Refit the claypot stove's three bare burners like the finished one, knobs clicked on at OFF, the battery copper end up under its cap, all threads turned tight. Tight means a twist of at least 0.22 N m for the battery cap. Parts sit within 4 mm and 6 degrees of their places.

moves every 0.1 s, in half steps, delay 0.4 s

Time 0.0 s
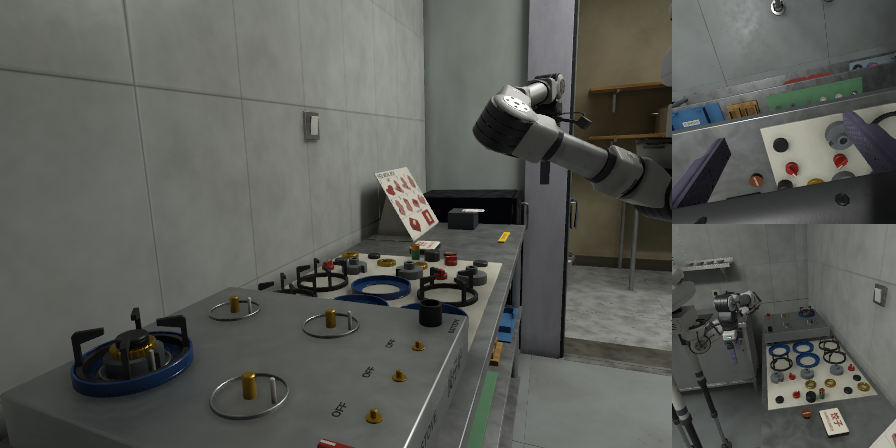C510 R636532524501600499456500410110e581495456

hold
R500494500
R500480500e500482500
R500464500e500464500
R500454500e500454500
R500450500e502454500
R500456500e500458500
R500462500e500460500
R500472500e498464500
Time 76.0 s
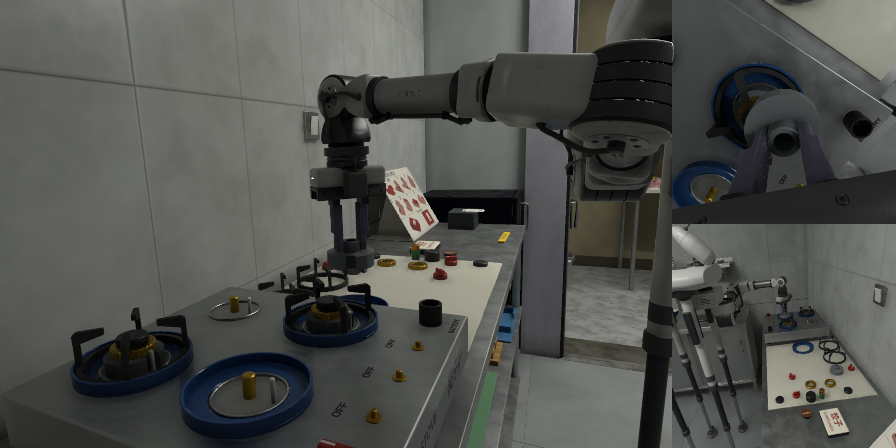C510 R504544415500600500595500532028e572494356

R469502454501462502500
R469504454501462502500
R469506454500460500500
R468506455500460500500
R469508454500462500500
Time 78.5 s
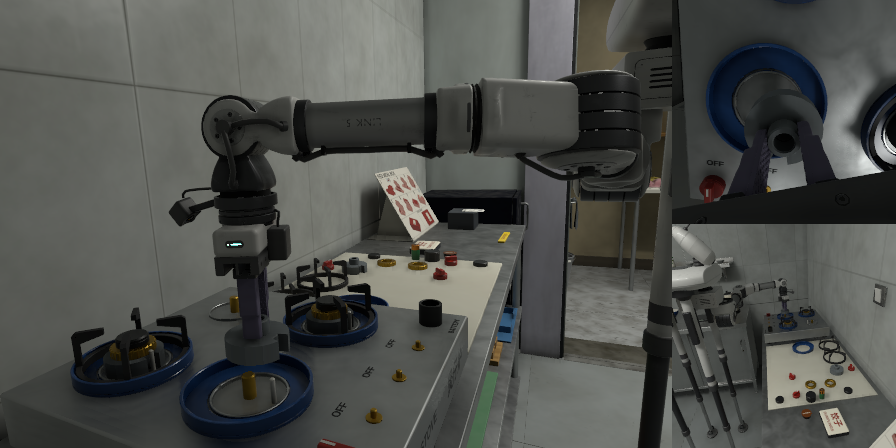C510 R473557368500600500508500600028e564499360

R500538500
R500534500
R500524500
R500512500
hold
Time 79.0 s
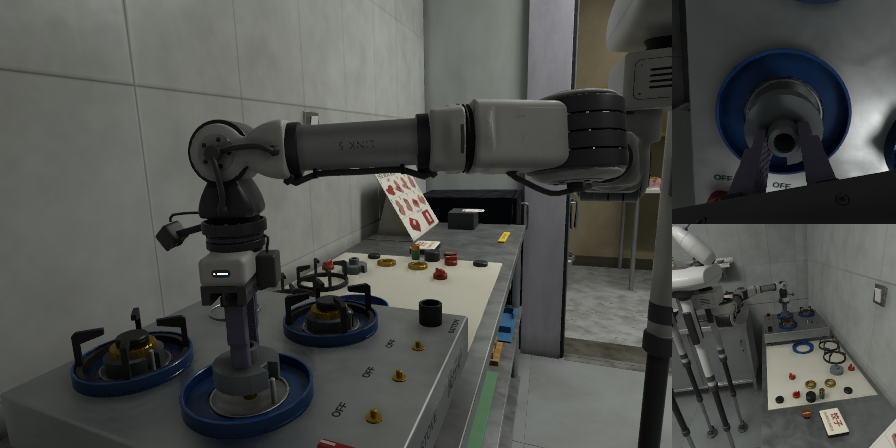C510 R471564365500600500508500600028e561503361

hold
hold
R500500500500500500518
hold
hold
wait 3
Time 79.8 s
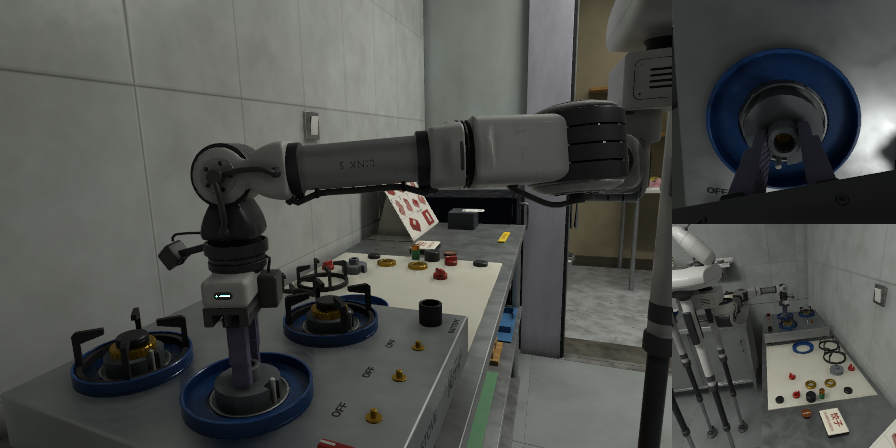C510 R471568365500600500508500600028e561506361

R500490500
R501472502
R507448511500500500529
R515426527
R526422551
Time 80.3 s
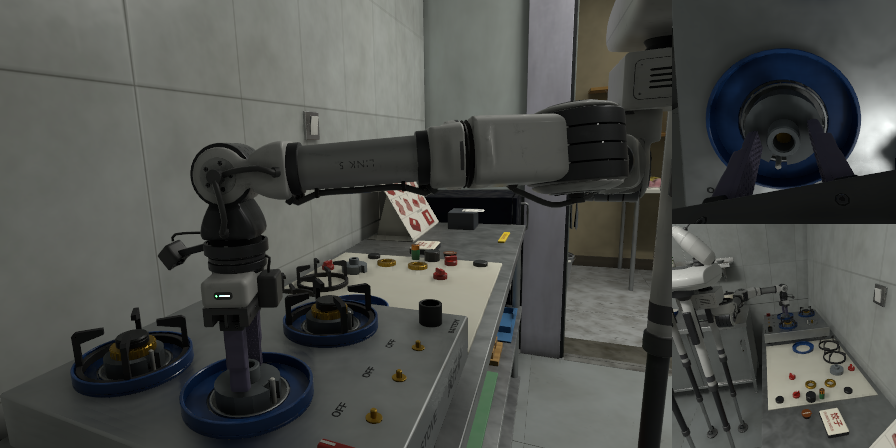C510 R471568365500600500509500600046e561506361

R536440575
R544462590
R548480597
R548492599e511490493
R549502601
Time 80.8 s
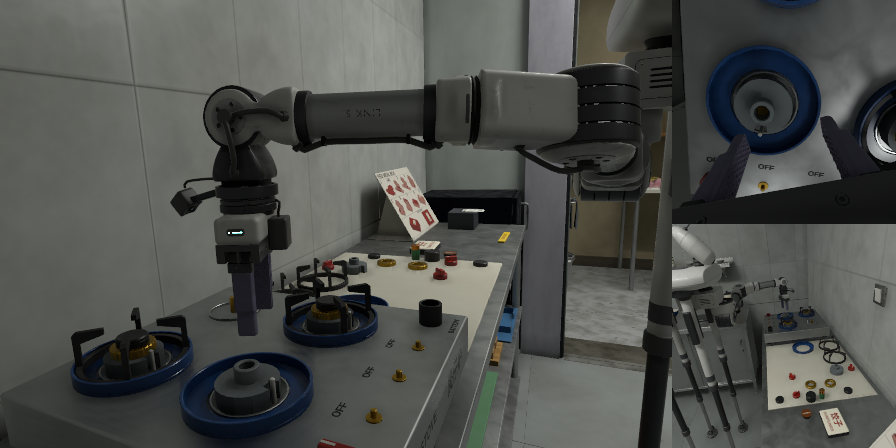C510 R475552373500600500508500600075e564498361

R549508601
R549512601
R547512601
R547516599
R548518597
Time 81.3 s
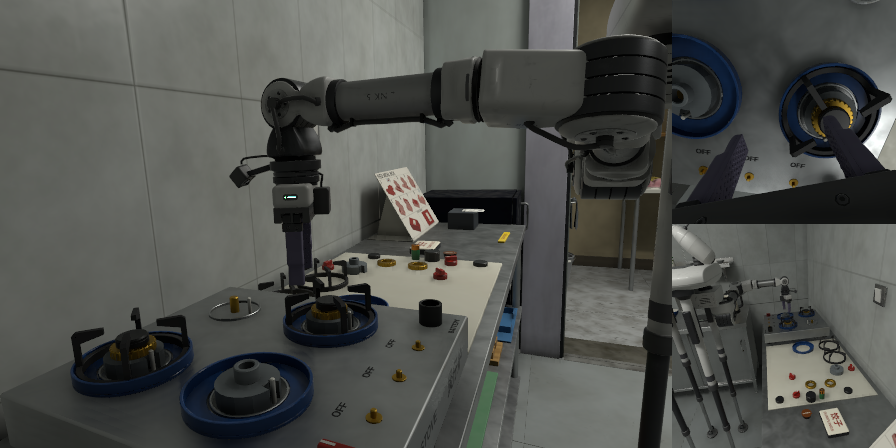C510 R487548399500600499508501600075e568492359

R548520597
R548520597
R547522599
R547524599
R548524597
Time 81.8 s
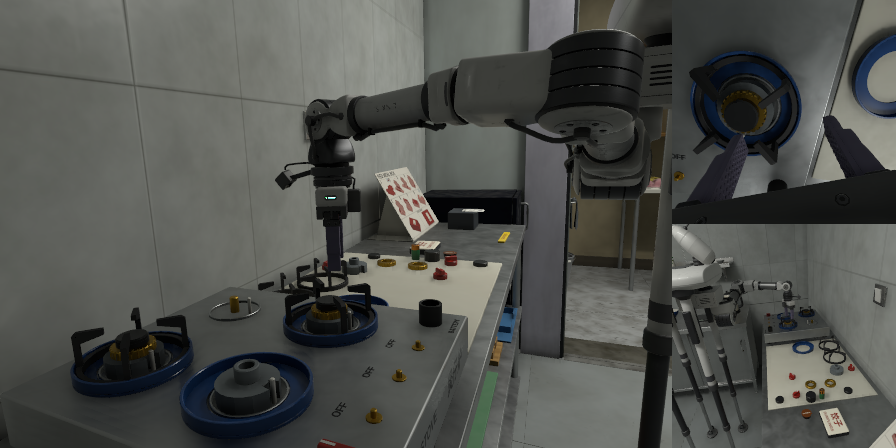C510 R500552426500600500508500600075e565490362

R548524597
R546524598
R546526598
R548526597e452510568
R548524599
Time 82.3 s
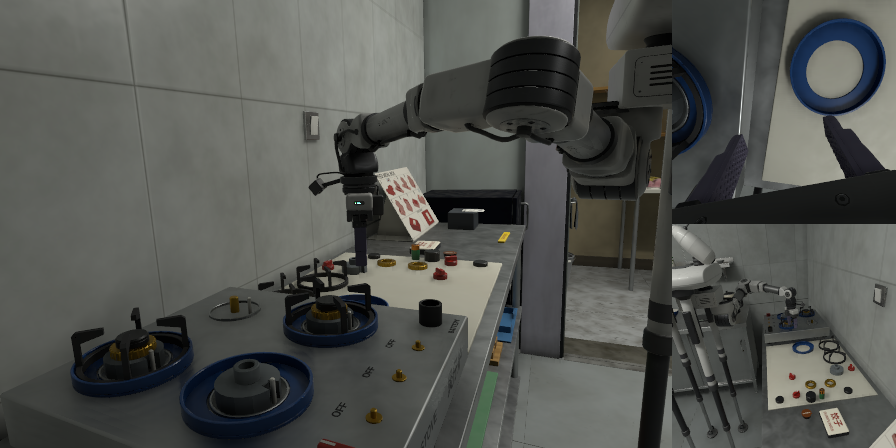C510 R513558453500600499508501600075e555489372

R548524599
R548526597
R548526597
R546526598502502499500
R546526598
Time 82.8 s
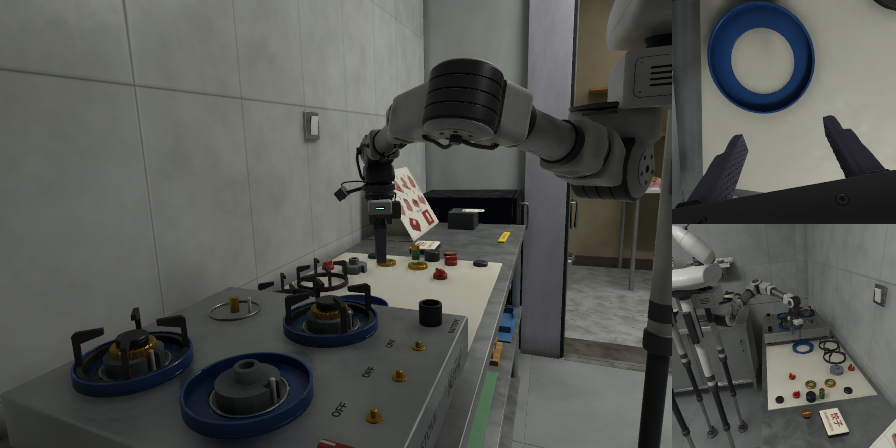C510 R525565480500600499508501600075e541490390

R548526597
R548524597
R548524597e491526601
R548524597
R548524597
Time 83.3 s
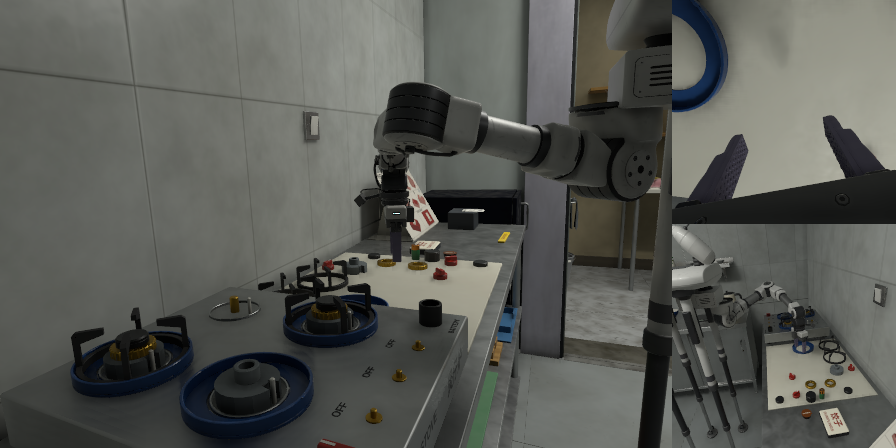C510 R537573506500600499509501600075e531493416

R548522599
R548520599
R547522595502500499500
R540518583
R530512560
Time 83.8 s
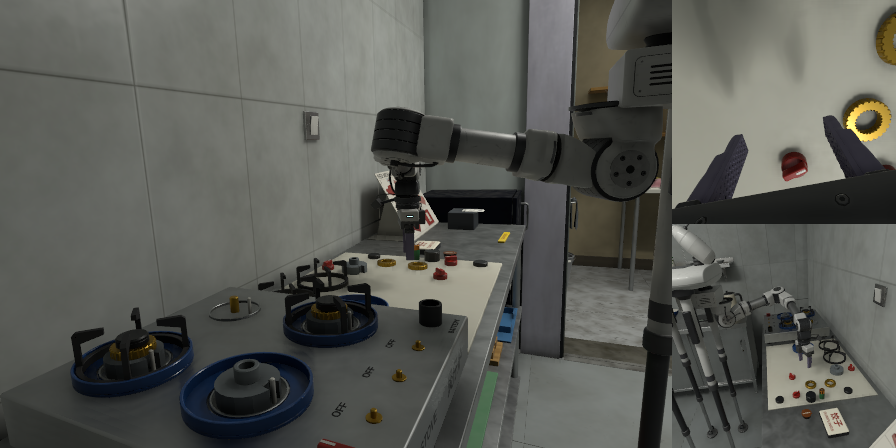C510 R550579533500600499509501600075e530499445

R517506533
R505502513
hold
hold
hold
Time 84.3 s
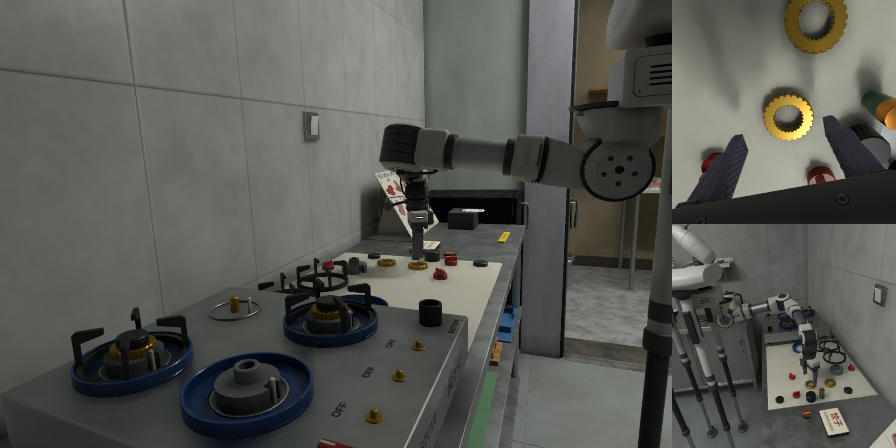C510 R560584554500600499509501600075e536504469

R498520499
R495540497
R495546497500498500500
R498536499500498500460
R500524500500500500460
R500512500500500500460
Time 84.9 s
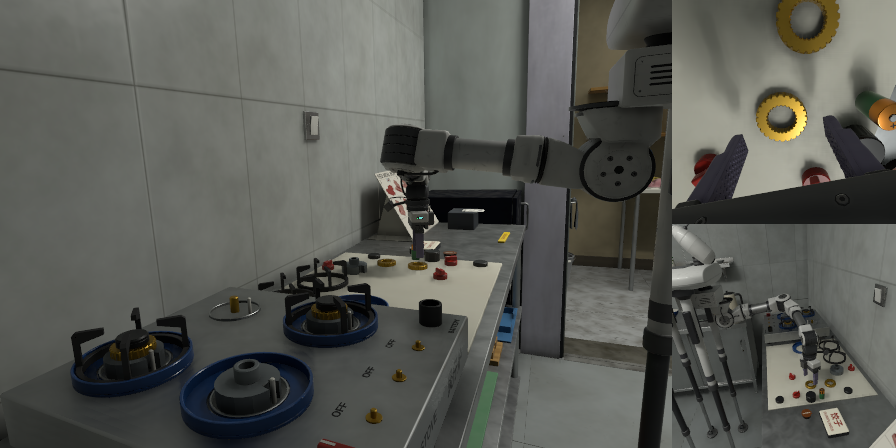C510 R560585555500600500509500600075e537505470

R500504500
R500500500500500500460
R500500500500502500490
R500500500500500500490
R500500500500500500490
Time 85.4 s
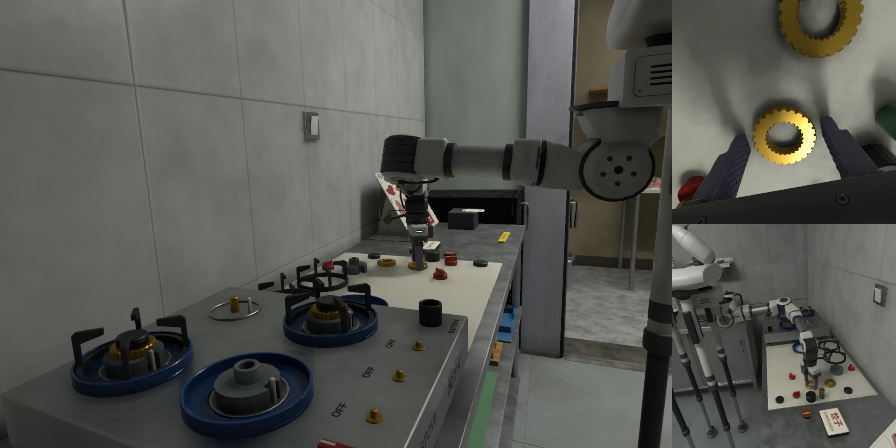C510 R560594554500600499508501600062e536510471

hold
hold
hold
hold
R499482496
R496462491
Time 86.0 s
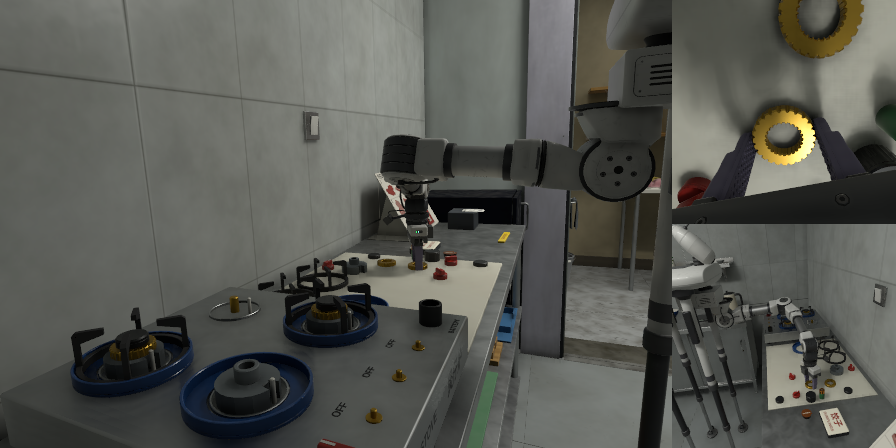C510 R560594554500600500509500600057e536510471

R486438471
R476424446
R464424427
R459436415500500500500
R456448410
R455456408
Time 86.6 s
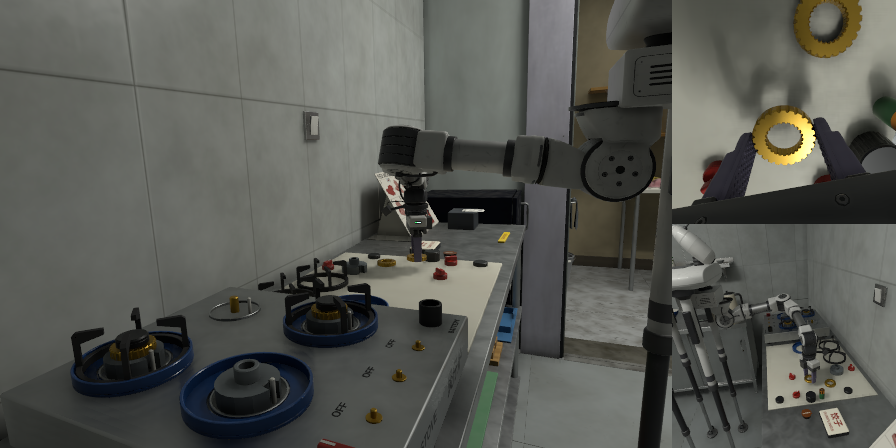C510 R558585550500600500509500600057e535505467

R454462404e492480399
R454464402498500501500
R452468403
R452470403
R452474403
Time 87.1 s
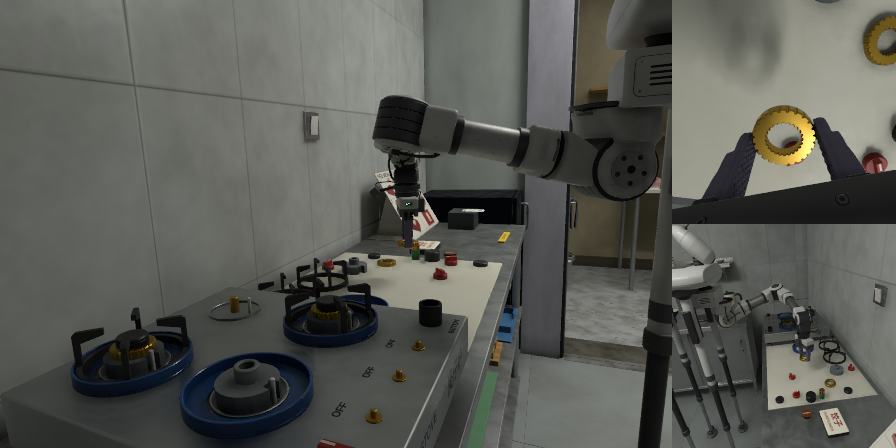C510 R547569527500600500509500600057e530494442

R452476403
R452478401
R452478401
R452480401
R452482401
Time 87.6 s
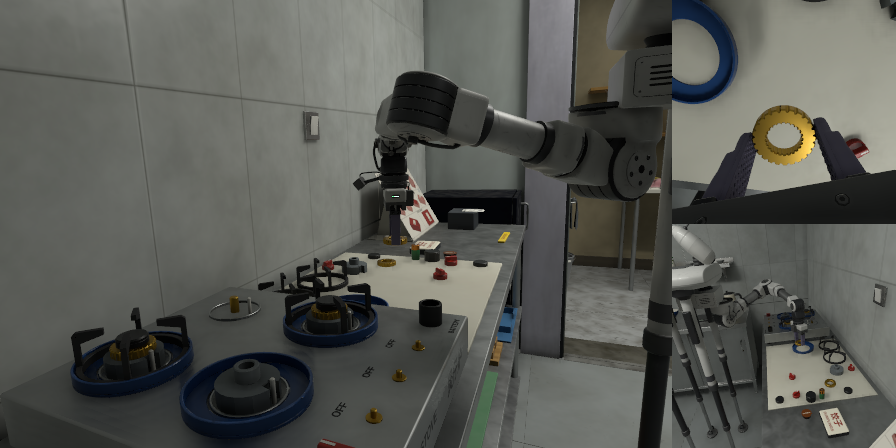C510 R534561500500600500509500600057e533489413

R453486399e541510421
R453486399498500501500
R452486401
R452486401
R452488401
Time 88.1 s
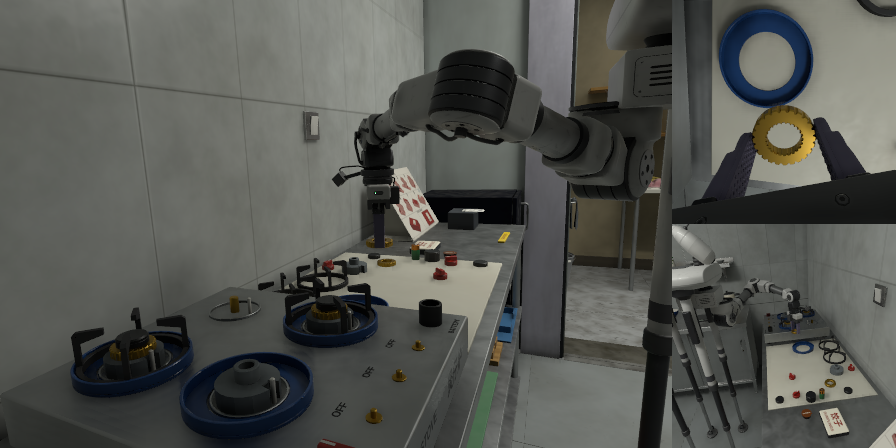C510 R521556470500600500509500600057e545489384

R451490399
R451492399
R451494399
R452494401
R452496401
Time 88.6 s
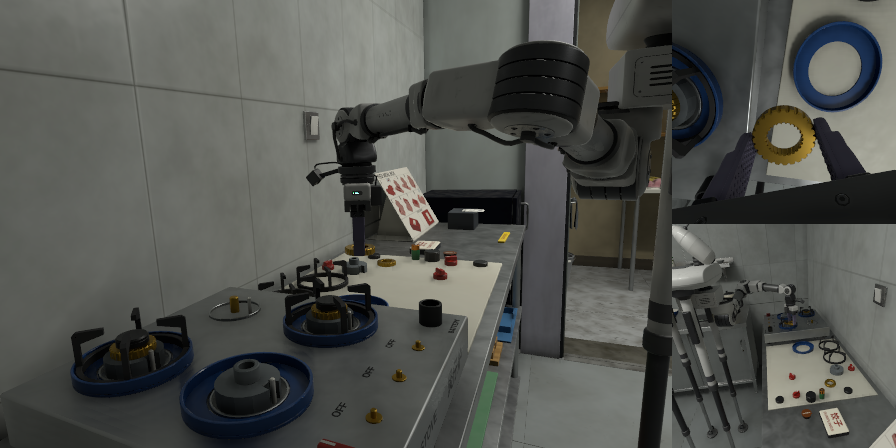C510 R509553446500600500509500600057e556490370

R451498399
R451498399
R452500401
R452504401
R451506399
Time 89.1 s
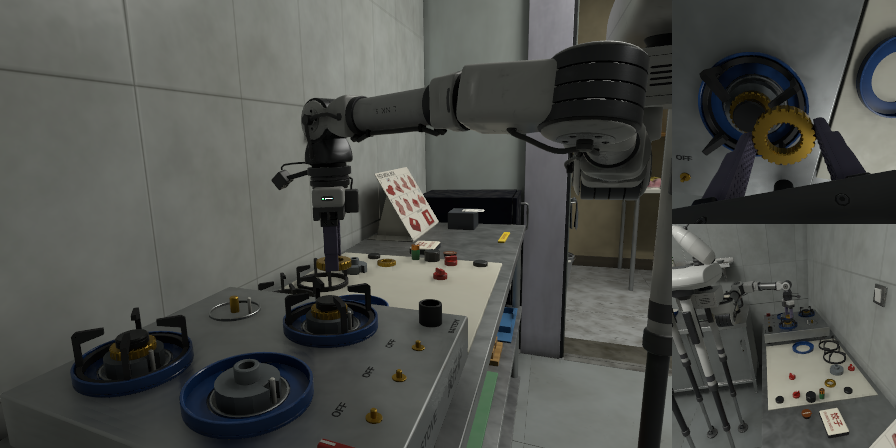C510 R496552418500600500509500600057e565493361

R452508401
R452514403
R455518408
R465518430
R478514454
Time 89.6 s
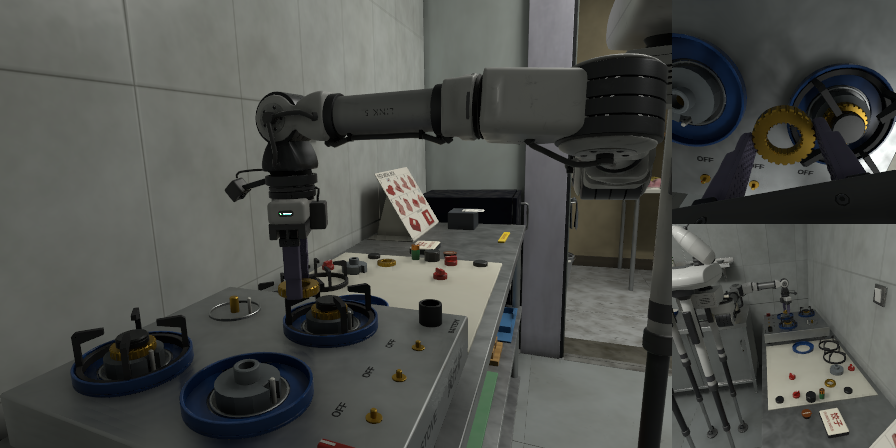C510 R484553391500600500509499600057e568496358

R489508480
hold
hold
R500498500
R499498498
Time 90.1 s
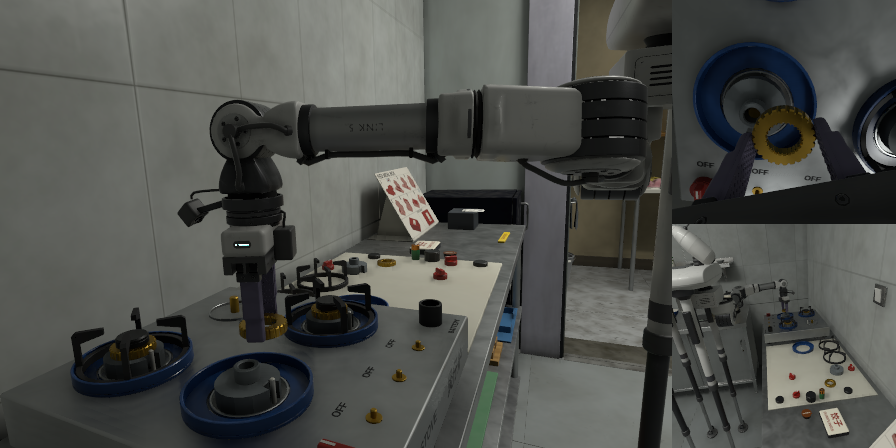C510 R475557372500600500509500600057e564501359

R494500491
R490504484
R488506478
R488506478
R489506482
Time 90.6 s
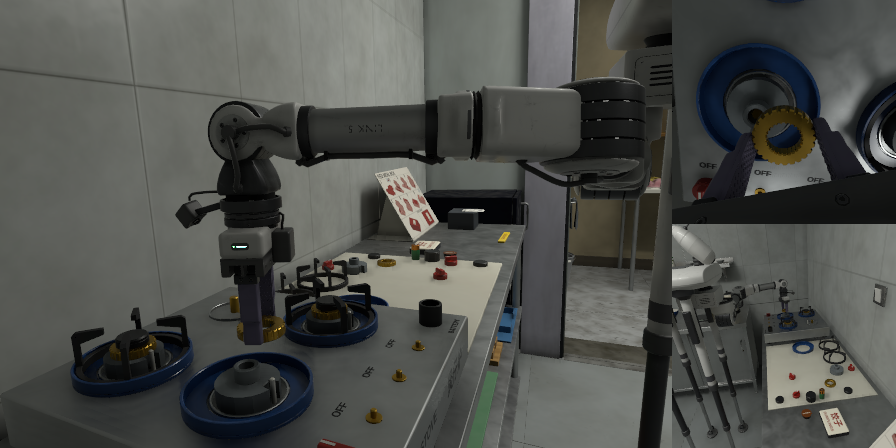C510 R474557371500600500509500600057e564501359

R490508486
R493510489
R496512491
R499518496
R499526498
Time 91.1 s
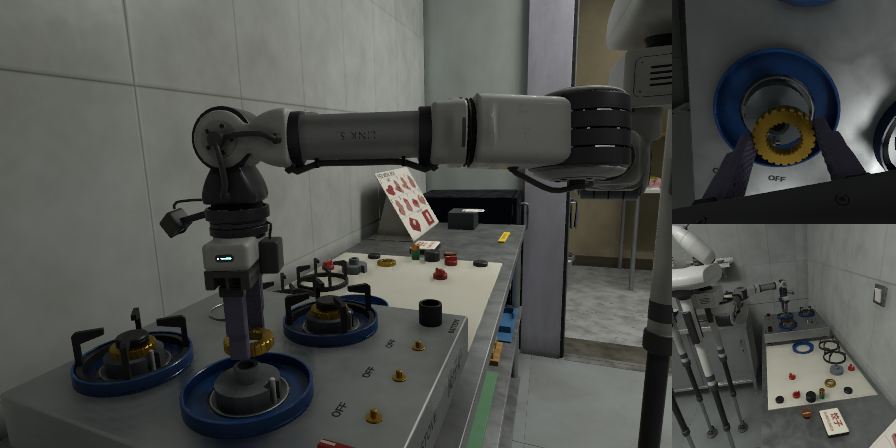C510 R471559366500600500509500600057e562503361

R500528500
R500526500
R500518500
R500510500
hold
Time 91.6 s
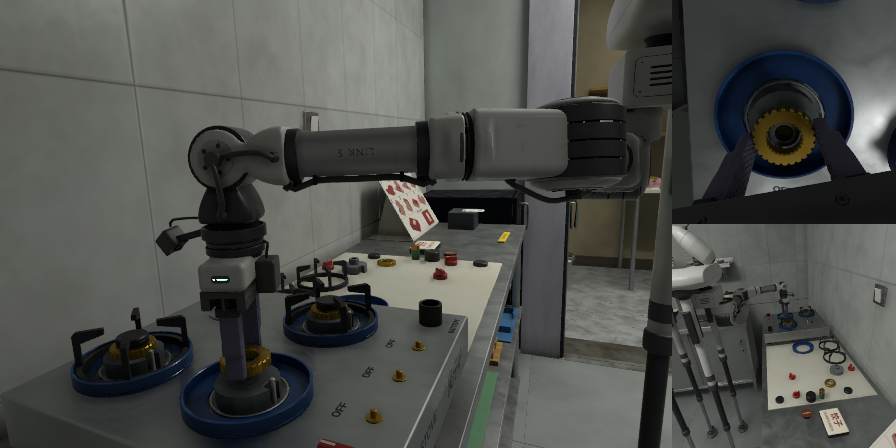C510 R471565365500600500509500600057e561505361

hold
R500500500500500500517
hold
hold
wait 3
R500498500
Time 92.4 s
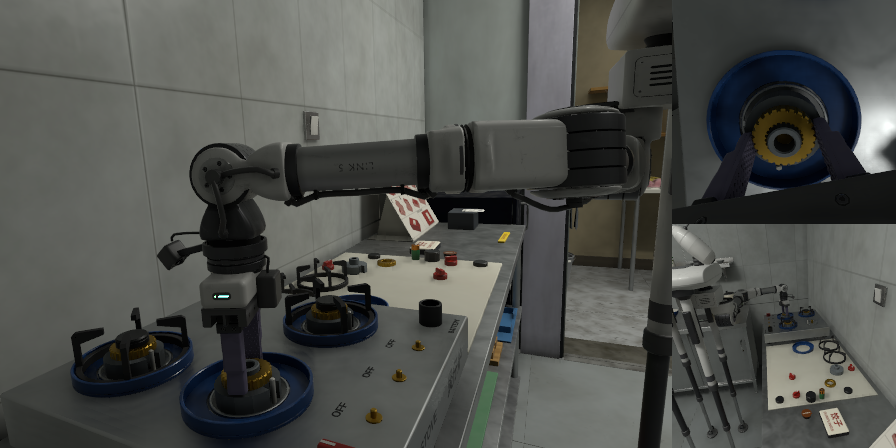C510 R471568365500600500509500600057e561507361

R500482500
R503462503500500500484
R513438517
R526422535
R541430555500502500500
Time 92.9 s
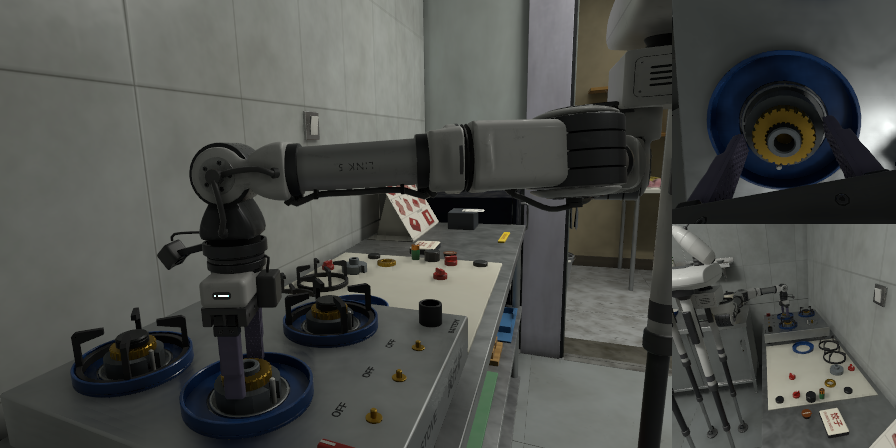C510 R471568365500600500509500600074e561507361

R556450574
R563470583499502498500e536480480
R564484587499504498500
R564496587
R566502588502504499500
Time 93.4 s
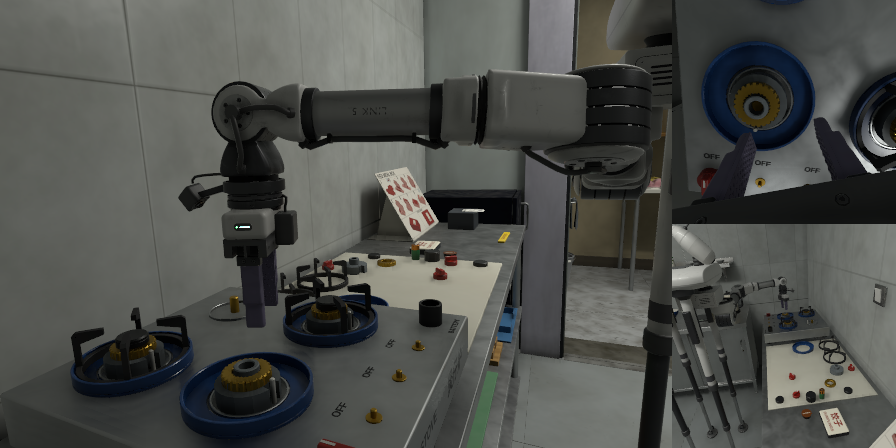C510 R477551374499600500510500600058e565498359

R566506588
R564508589502502499500
R564512589501502498500
R565516591501504498500
R564516589
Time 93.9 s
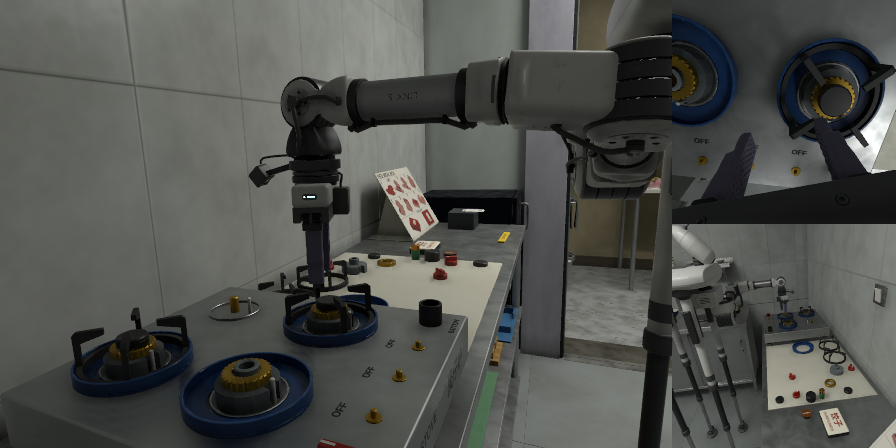C510 R494548397500600499513501599058e574494355

R566516586500502500500
R564518587500504500500
R564520589
R564522587502502499500
R564522587502504499500
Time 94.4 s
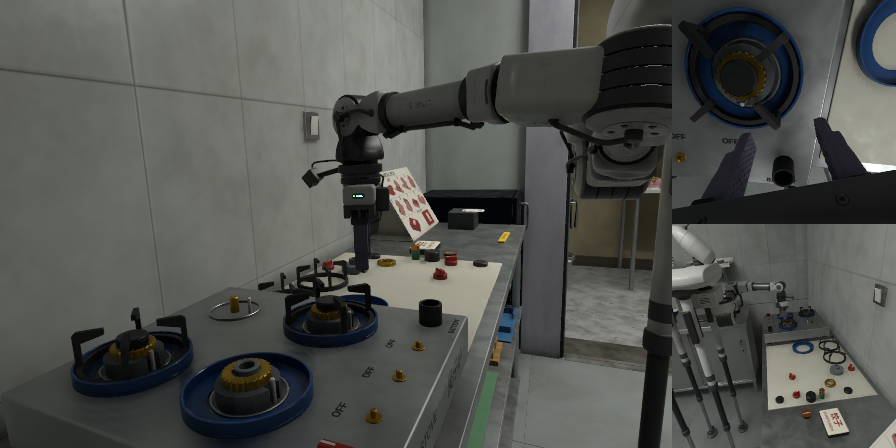C510 R512551421500600500515500599058e574491356

R564520587e452500539
R564522587
R564522587502502499500
R564522587502504499500
R564522587500504500500
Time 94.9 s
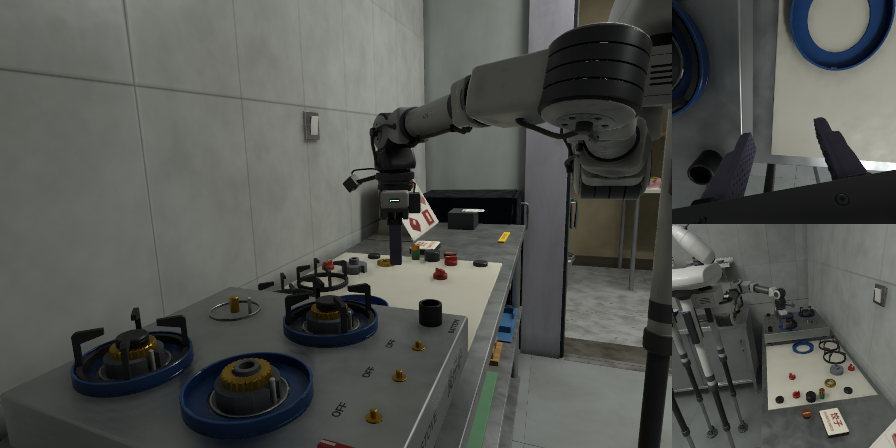C510 R529557445500600499518501598058e566489362

R564524587500504500500
R564524587
R564524587502502499500e443508599
R564522587502504499500e449510606
R564522587
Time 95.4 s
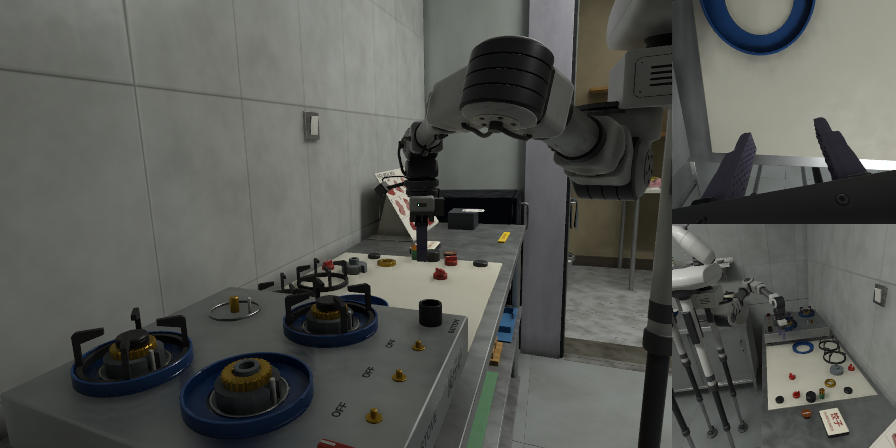C510 R546563469500600499521501598058e550487378

R564522587502502499500
R566522586502504499500
R564522587
R564522587
R564522587500502500500
